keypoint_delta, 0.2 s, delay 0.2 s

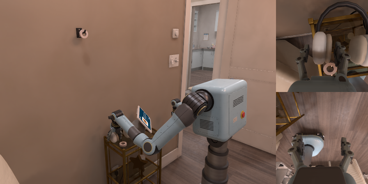R 349 810 1580, 8 99 -9, 74 0 67, 104. L -187 727 1243, -19 93 32, 85 0 52, 76. Camera 1451, 0 29 96, 100 1 0

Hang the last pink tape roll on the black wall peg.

R500500500 L503472495500500500500500500
